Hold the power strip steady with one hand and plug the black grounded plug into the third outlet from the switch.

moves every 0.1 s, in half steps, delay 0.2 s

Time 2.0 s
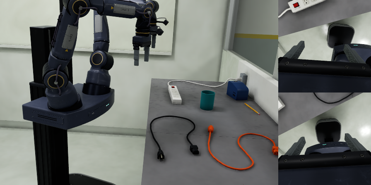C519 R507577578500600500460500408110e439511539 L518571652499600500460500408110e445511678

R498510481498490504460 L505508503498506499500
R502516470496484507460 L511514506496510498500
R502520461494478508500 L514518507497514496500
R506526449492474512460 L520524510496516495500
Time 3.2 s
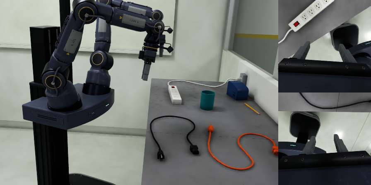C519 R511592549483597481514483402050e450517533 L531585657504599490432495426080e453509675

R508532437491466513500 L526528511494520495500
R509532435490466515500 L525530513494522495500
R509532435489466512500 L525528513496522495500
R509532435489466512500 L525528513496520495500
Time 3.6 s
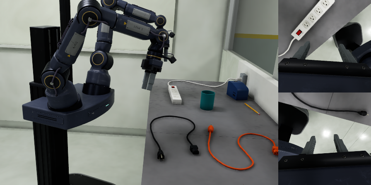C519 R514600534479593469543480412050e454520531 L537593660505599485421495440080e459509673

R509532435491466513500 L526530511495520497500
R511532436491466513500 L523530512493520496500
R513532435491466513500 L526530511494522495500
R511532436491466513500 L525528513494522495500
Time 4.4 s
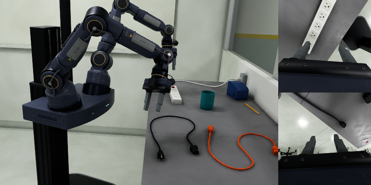C519 R519614507482583446583483447050e461528525 L549606665504597476406495467080e476512670

R513532437491466513500 L523528512494522495500
R512530438491466513500 L523530512495520497500
R513530437491466513500 L525530513495520497500
R513532437491466513500 L526530511496520495500
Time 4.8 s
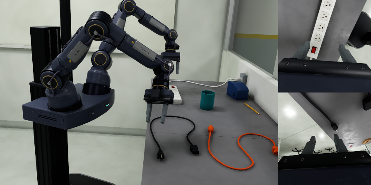C519 R522621494488577438595490470050e464531522 L554612668502596471402496482080e485516670

R513530439490466511500 L523528512494520495500
R510526446491470509500e507520479 L520524510496518495500
R510522455493476510500 L516520508496516495500
R507516465496482507500 L512514504497512496500
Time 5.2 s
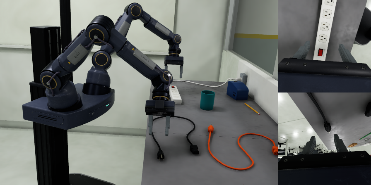C519 R525627483496573432599496490050e465535518 L559618670500594467400498495080e494521672

R504512475497486505500 L507510504498508499500
L503504504
R499502497
R498498499
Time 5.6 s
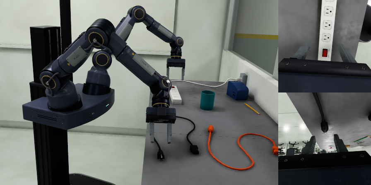C519 R526630477500571430600501500050e466537516 L561621671499594466400499501080e497524673

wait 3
L496496498
R496498500
hold
hold
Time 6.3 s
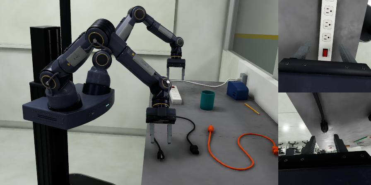C519 R526630477500571430600501500050e466537516 L561620671499594466400500501080e497524673

hold
R497504496 L496502500494500499500
R498508495 L494508499485500499500
R497514494500498500500 L494516499475500501500
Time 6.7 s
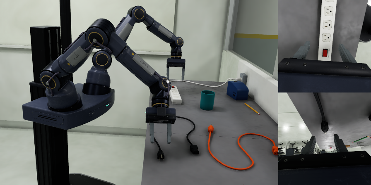C519 R526630477500571430600501500050e466537516 L561621671499593463400500501080e497524673

R497518492 L495520497469500500500
R497522492 L494522499467500499500
R497522492 L492522498464500500500
R497522492 L491524500467500499500
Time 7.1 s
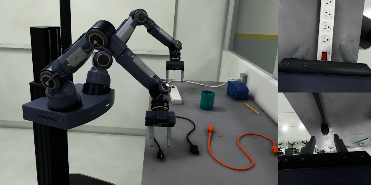C519 R526634476500571430600501501050e467539515 L560625670499584446400500501080e501530679

R497522492 L491530500470498500500
R498518495 L495534497482500500500
R498516495 L496540498491500500500
R498512495 L498538499
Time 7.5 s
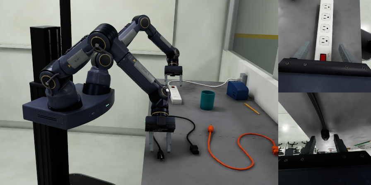C519 R526638475500571430600501501050e469542515 L559631670499572430400500501080e505538686

R497508496 L497528501
L496514498
L496502498
hold
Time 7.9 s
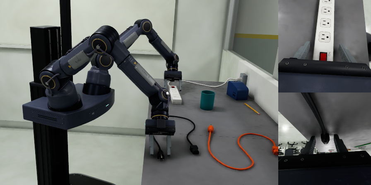C519 R526640474500571430600501501050e470543514 L559638670499571429400500501080e507542688

R498498499500500500460 L498498499500500500460
R498498499500500500460 L498498499500500500460
R498500499500500500460 L498498499500500500460
R497500501
hold
R498498499500500500464 L498498499500500500460
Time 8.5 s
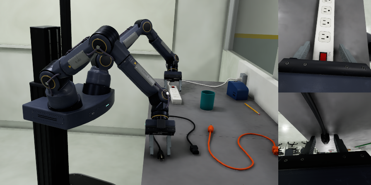C519 R526640474500571430600501501043e470543514 L559638670499571429400500501073e507542688

L496498498500500500460
L498498499500500500490
L498498499500500500490
L498498499500500500490
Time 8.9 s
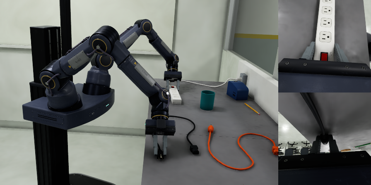C519 R526640474500571430600501501021e470543515 L559638670499571429400500501052e507542688

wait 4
R496484503501500498500
R495466506504500497500
R491448518508504497500
R486436531514508498500
R481426553522512498500
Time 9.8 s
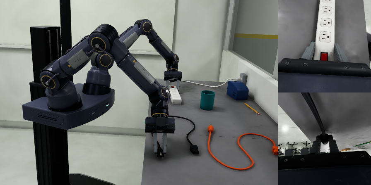C519 R525636475501572431600500501021e466539515 L559638670499571429400500501052e507542688

R478426569529516497500
R477430580534516495500
R478434586539518495500
R480442586536516496500
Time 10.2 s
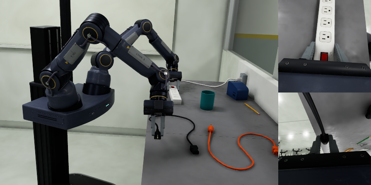C519 R522621487497583444600498491021e456529516 L559638670499571429400500501052e507542688

R483444590537516494500e466480496
R486448592537516494500
R488448593539518495500
R492450595539518495500
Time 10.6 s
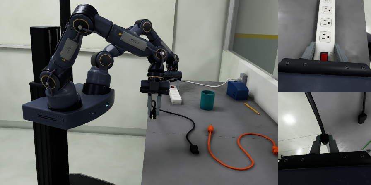C519 R519609506496594467598497480021e448524515 L559638670499571429400500501052e507542688

R494452594537516494500
R497450597538516492500
R500452597536516492500
R504452597537516490500
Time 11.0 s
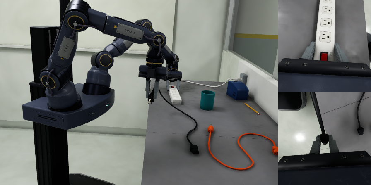C519 R517597528498600497594501467021e443521516 L559638670499571429400500501052e507542688

R508452599537516490500
R512452603537516490500
R516454600537516490500
R520452605537516490500
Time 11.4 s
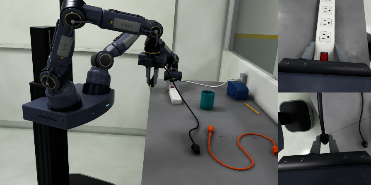C519 R519589547505598519591503458021e440519517 L559638670499571429400500501052e507542688

R523452604535516489500
R529454605533518488500
R533456605534518486500
R542456605532518485500
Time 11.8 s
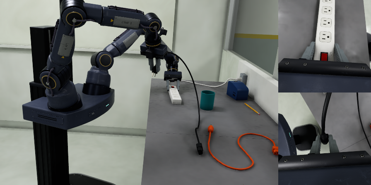C519 R524579569516590541585509449021e441518519 L559638670499571429400500501052e507542687

R549458606531520484500
R554462605528520485500
R559466600526520484500
R565472597522522484500
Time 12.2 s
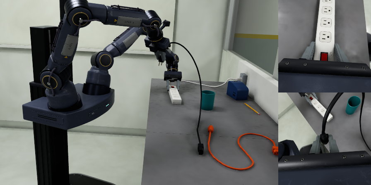C519 R534570591531577557579513440021e447519524 L559638670499571429400500501052e507542687

R570480595519524485500
R574490592515524485500
R576500584509526487500
R578518581504532488500
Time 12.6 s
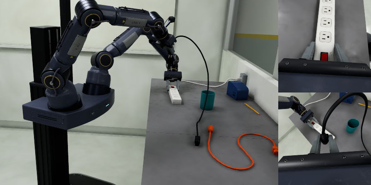C519 R550565614548563561568516429021e456520535 L559638670499571429400500501052e507542687

R576534575498534490500
R563554566492536494500
R548570554488538496500
R530584542487540500500
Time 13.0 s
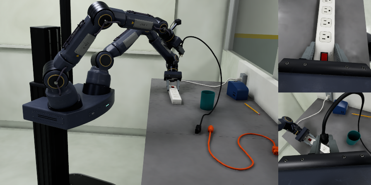C519 R566572630564560548551513415021e464523559 L559638670499571429400500501052e507542687

R512594533486540502500
R493602526487538504500
R479604518487534504500
R466610514490534506500
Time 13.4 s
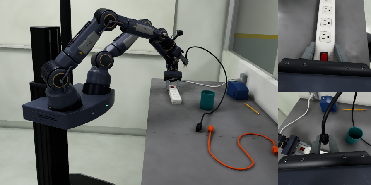C519 R569592638572565524526506404021e461530587 L559638670499571429400500501052e507542687

R460606513492530507500
R462594508495524506500
R468578506496516503500
R478556502497510501500
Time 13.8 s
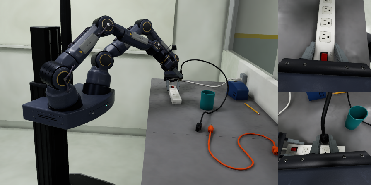C519 R563612641572569506507502400021e456541606 L559638670499571429400500501052e507542687

R486540502
R492522498
hold
hold
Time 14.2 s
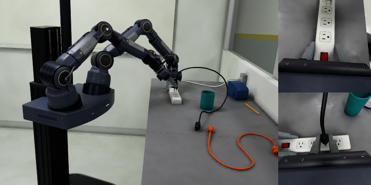C519 R559623642571570501501500400021e454546612 L559638670499571429400500501052e507542687

hold
hold
hold
R498500499
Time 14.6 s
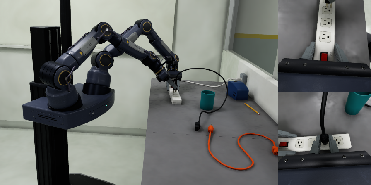C519 R559623642571570501501500400021e454546612 L559638670499571429400500501052e507542687

R498504499
R498510499
R498512499
R498512499
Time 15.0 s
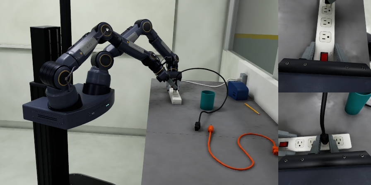C519 R560624642571570501501500400021e455547612 L559638670499571429400500501052e507542687

R496512498
R496512498
R495518497501500503500
R496520498 L498498499
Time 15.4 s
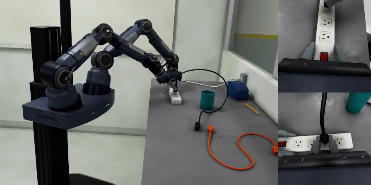C519 R560627642572570501501500400021e455549613 L559638670499571429400500501052e507542687

R496524498500500504500
R494530499
R494534499499500506500
R494540499
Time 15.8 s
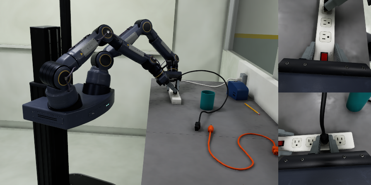C519 R560629642571570501501501400021e456550613 L559638670499571429400500501052e508542687

R495544497500500509500
R495548497
R495546497
hold
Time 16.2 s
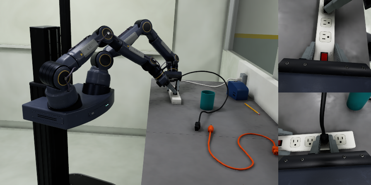C519 R560631642571570501501501400021e456551614 L559638670499571429400500501052e508543687

hold
R494534499500498509500
R494522499499500506500
R494510499501500503500
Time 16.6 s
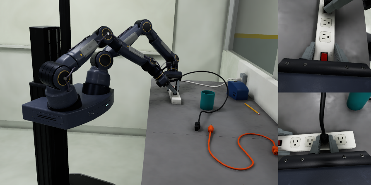C519 R560631642572570501500501400021e456551614 L559638670499571429400500501052e508543687

R494500499502500501524 L498498499500498500523
R494496499
hold
hold
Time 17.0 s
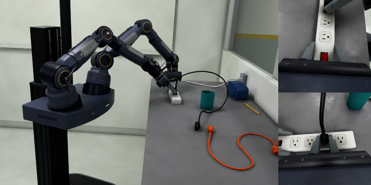C519 R560631642572569501500501400021e455551615 L559638670499571429400500501056e507542687

R496496498500498500500
hold
R498498499500500500500
Re511498492
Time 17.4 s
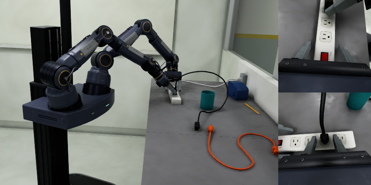C519 R559631642572570501501501400045e455550614 L559638670499571429400500501075e507542687

hold
R496498498e514494487
R487494500 L497486501
R474486498 L497472501
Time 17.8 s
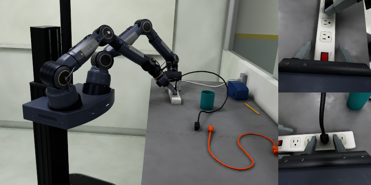C519 R559631642572570501501501400045e456549612 L559638670499571429400500500075e507542687

R457476496 L498452504503500499500
R445466494 L496438507
R435452487 L496430512513500500500
R427440476 L497426514523502499500
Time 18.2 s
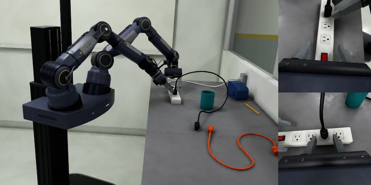C519 R552627642572570501501501400045e450543613 L559629672500571430400500500075e504537686

R431440469 L498432512528502499500
R441448470 L498442512527500500500
R458460476 L497458510520500501500
R470470484 L498468508515500501500
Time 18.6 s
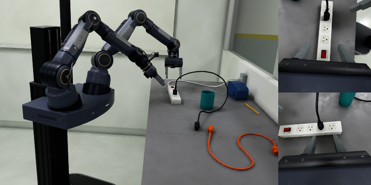C519 R537614636572570501501501400045e437530609 L559614675500584445400500501075e497527680

R482484491e492484485 L497482505509500500500
R491492495
hold
hold
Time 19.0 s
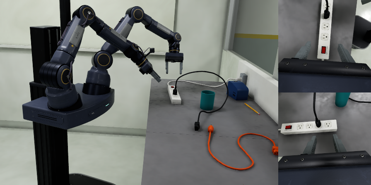C519 R534611634572570501501501400045e433526606 L559611676499587450400500501075e495524678

hold
hold
hold
hold
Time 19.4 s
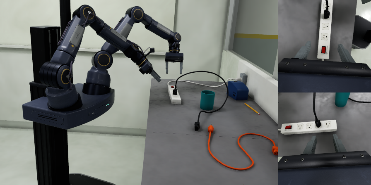C519 R534611634572570501501501400045e433526606 L559611676499587450400500501075e495524678

hold
hold
hold
hold
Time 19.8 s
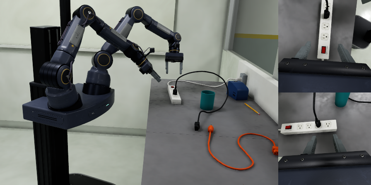C519 R534611634572570501501501400045e433526606 L559611676499587450400500501075e495524678

done
